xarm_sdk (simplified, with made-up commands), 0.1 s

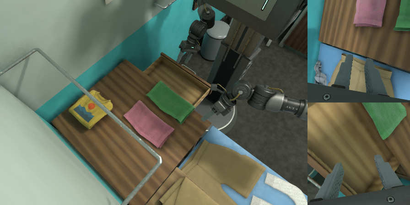R 199 -193 873, 52 1 -85, 79 -39 48, 55. L 450 150 979, 63 -23 -74, -77 -2 -64, 22. Base. Camera 881 259 1882, -32 -33 -89, -70 71 -2
right.set_servo_cartesian([198.6, -193.5, 872.8, 150.6, -12.5, 70.4])
right.set_gripper_position(423)
left.set_servo_cartesian([449.9, 149.9, 979.2, -139.1, -11.1, -97.8])
left.set_gripper_position(169)
base.move(0.0, 0.0, 0.0)

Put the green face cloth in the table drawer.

right.set_servo_cartesian([220.7, -190.5, 875.5, 155.4, -13.6, 65.3])
left.set_servo_cartesian([450.0, 149.8, 979.1, -139.1, -11.1, -97.8])
